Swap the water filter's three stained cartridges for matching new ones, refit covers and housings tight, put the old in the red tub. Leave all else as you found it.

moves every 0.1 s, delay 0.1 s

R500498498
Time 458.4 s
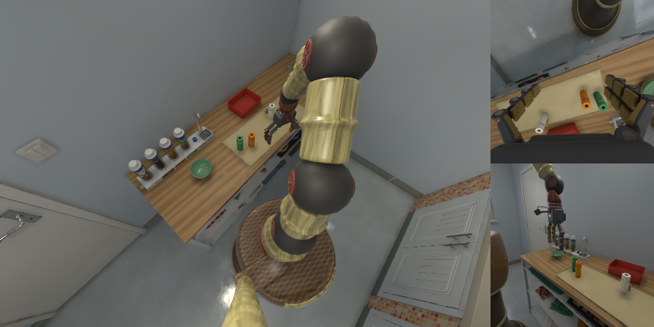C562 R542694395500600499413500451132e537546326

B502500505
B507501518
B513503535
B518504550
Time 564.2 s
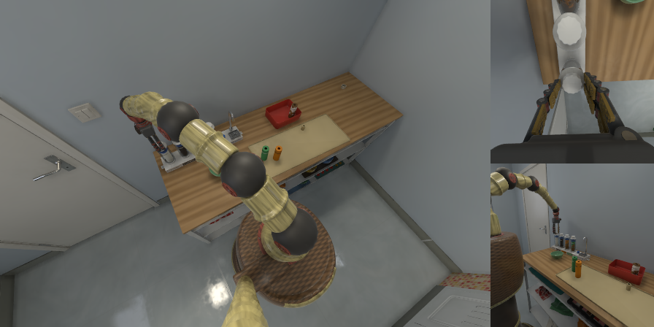C562 R379708391501600499566499425051e455594332

R501498499501445501500
R501498499500445500500
R502498500500445500500
R502498500500445500500
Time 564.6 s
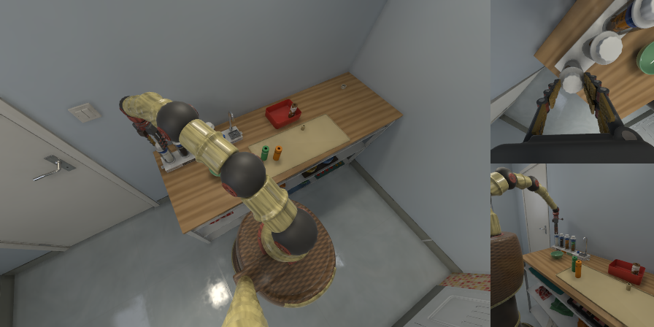C562 R379708391501600500600499498051e455594332

R502498499500445500500
R502497499500448500500
R502497499500468500500
R502498499500489501500
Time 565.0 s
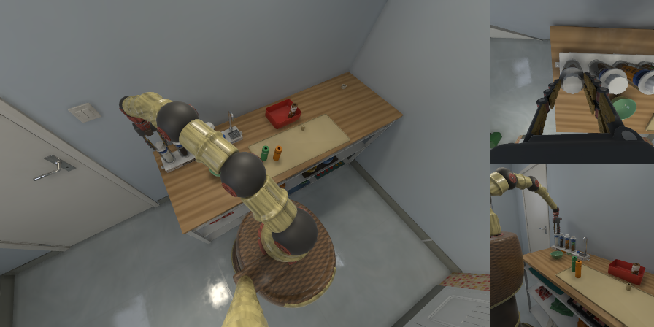C562 R379708391501600500578499562051e455594331

hold
R502498499500500500476
hold
hold
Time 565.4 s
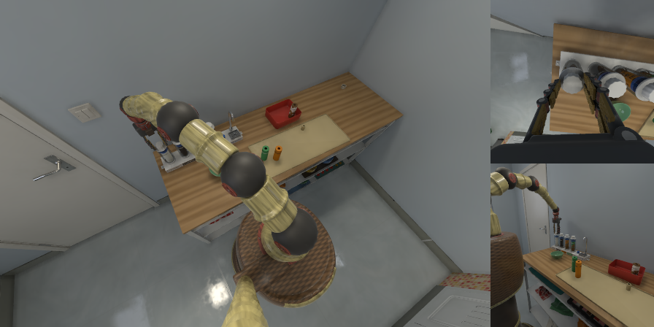C562 R379708391501600500577500564052e455594331

hold
hold
hold
hold
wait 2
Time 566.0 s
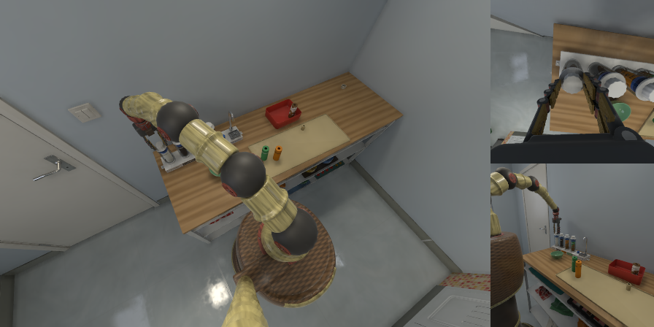C562 R379708391501600500577500563044e455594331

hold
hold
hold
hold
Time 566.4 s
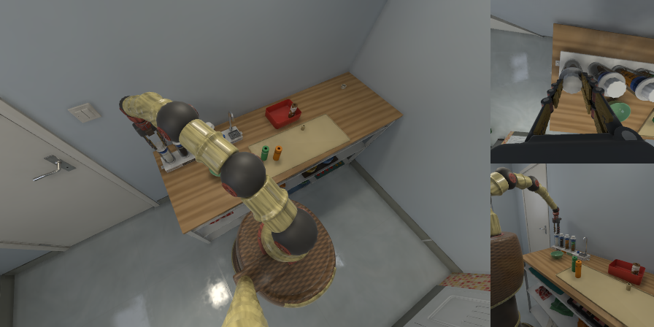C562 R379708391501600500577500563040e455594331

hold
hold
hold
R501498499500523500500
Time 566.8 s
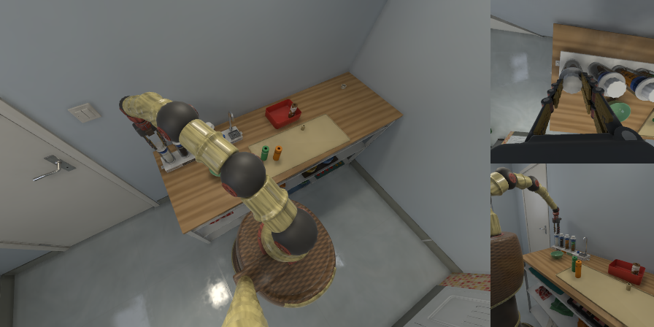C562 R379708391501600500577500563039e455594331

R501498499500546500500
R502498499500555500500
R502498499500556500500
R502498499500556500500
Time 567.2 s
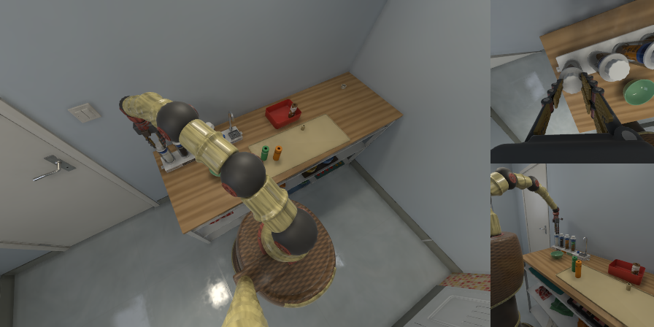C562 R379708391501600500600499504039e455594331

R502498499500555500500
R502498499500555500500
R502498499500555501500
R502498499500555501500
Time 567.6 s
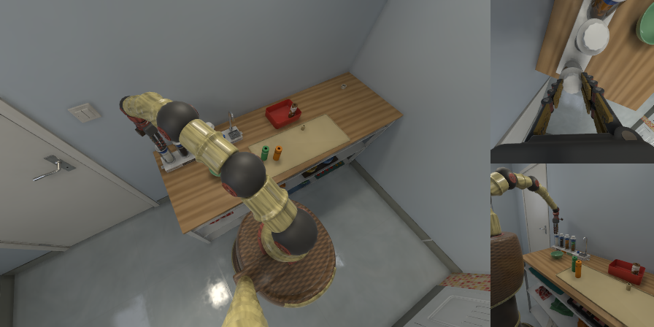C562 R379708391500600500570499428039e455594331

R501498499500556501500
R501498499500556501500
R501498499500555501500
R501498499500555501500
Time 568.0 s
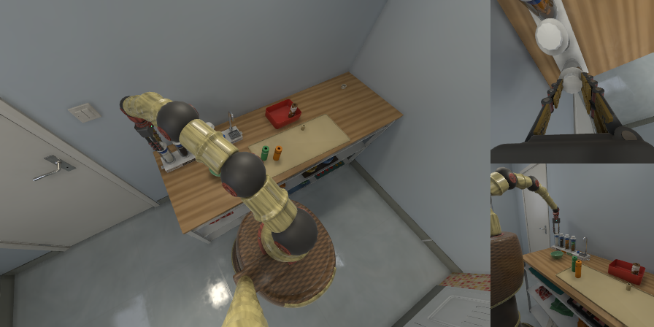C562 R379708391500600500493500400039e455594331

R501498499500555501500
R501498499500555501500
R501498499500555501500
R501498499500556501500
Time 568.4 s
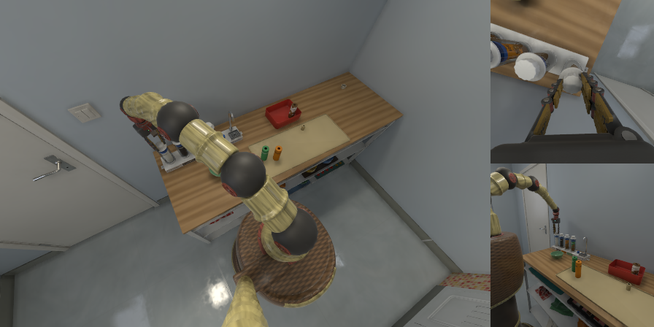C562 R379708391500600500422500438039e455594331

R501498499500556501500
R501498499500555501500
R501498499500555501500
R501498499500555501500
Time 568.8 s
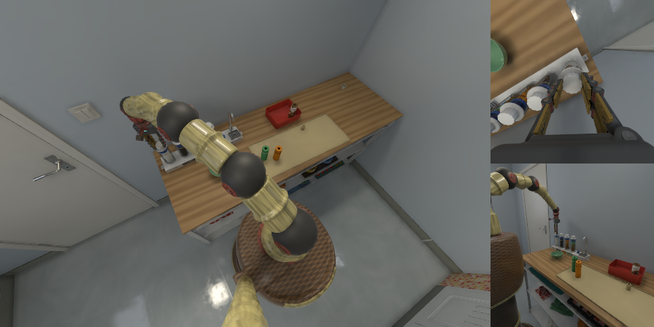C562 R379708391500600500401500517039e455594331

R501498499500555501500
R501498499500555501500
R501498499500555501500
R501498499500555501500
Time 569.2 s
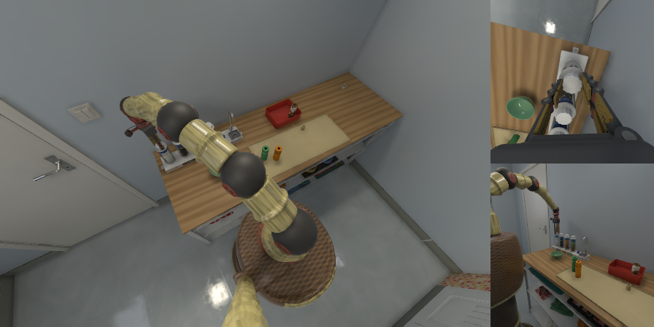C562 R379708391501600500446500584039e455594331

R501498499500556501500
R501498499500556500500
R501498499500551500512
R501498499500532500500
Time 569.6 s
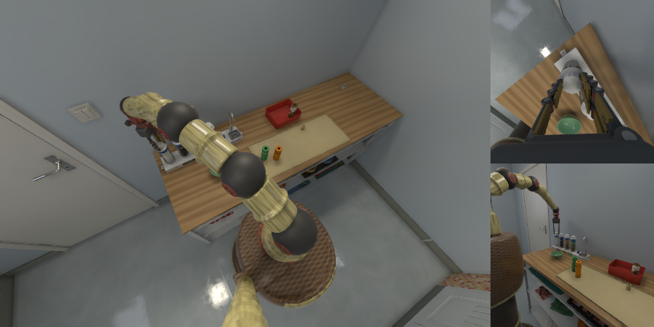C562 R379708391501600500526500597039e455595332

hold
hold
hold
hold
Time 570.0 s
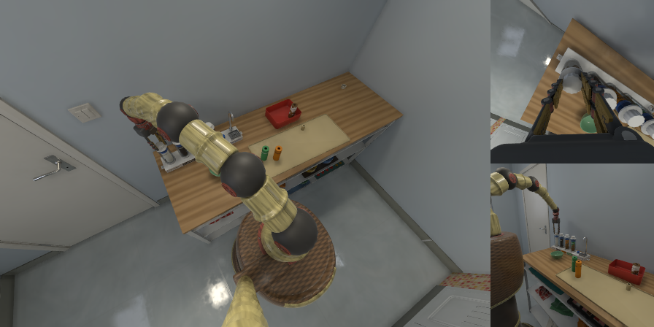C562 R379708391501600500544500590043e455595332

hold
hold
R503497500500497501500
R502498499500481501500
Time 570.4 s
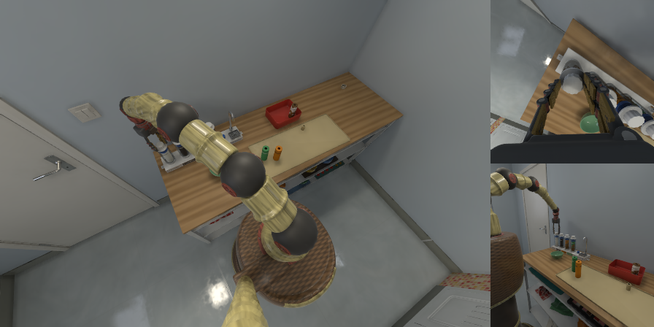C562 R379708391501600500543500590052e455594332

R502498499501463500500
R502498499501454500500
R501498499500453500500
R502498499500453500500
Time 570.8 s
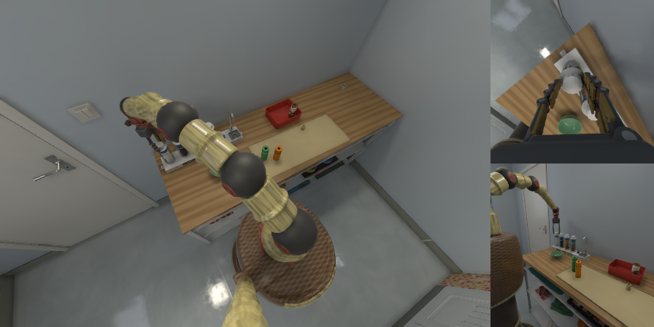C562 R379708391500600500489500599052e455594331

R502498500500452500500
R502497500500452500500
R502498499500453500500
R502498499500453500500
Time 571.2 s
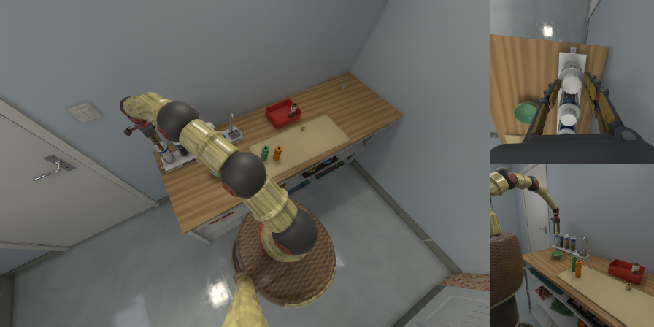C562 R379708391500600500426500568052e455594331

R502498499500456500500
R502498499500473500500
R502498499500491500500
hold
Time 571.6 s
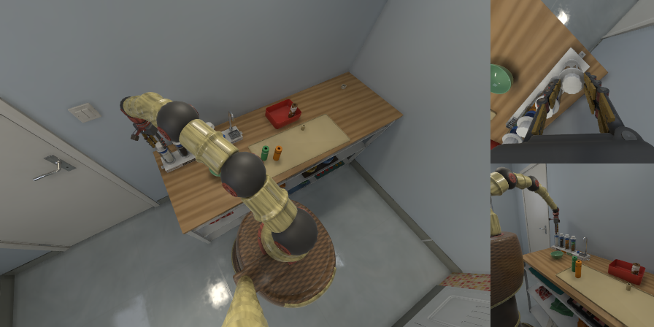C562 R379709391500600500403500523052e455594331

R502498500500500500476
hold
hold
hold
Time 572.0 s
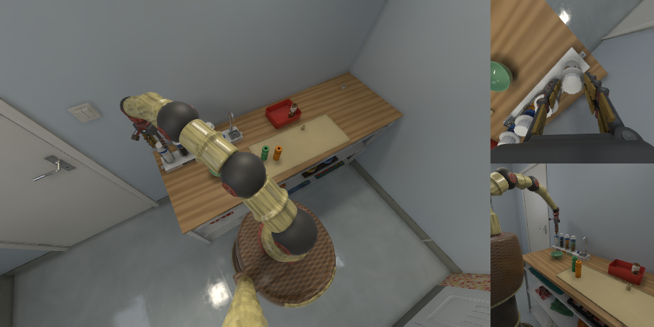C562 R379709391500600500403500523051e455594332

hold
hold
R501497499
hold
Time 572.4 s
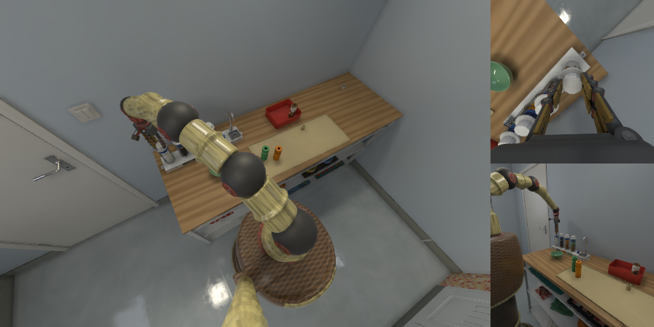C562 R379709391500600500403500523040e455595332

hold
hold
R501497499501504501500
R501497499501520501500
